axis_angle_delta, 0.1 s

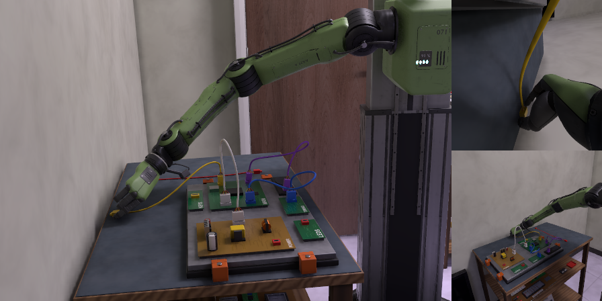R 309 -803 794, 3 -75 -66, 100 8 -4, 16, tips 15 26 125, 15 70 125, 6 44 75, -10 40 66. Base. Camera 1446 -378 1271, -96 -12 -27, -11 99 -5

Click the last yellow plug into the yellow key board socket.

position: 0.0 0.0 0.0; rotation: -0.84 -0.55 0.06 0.1; gripper: 1.0; thumb: 0.0 0.5 0.0; index: 0.0 -0.3 0.0; middle: 0.0 0.0 0.0; ring: 0.0 0.1 -0.1
base: 0.0 0.0 0.0
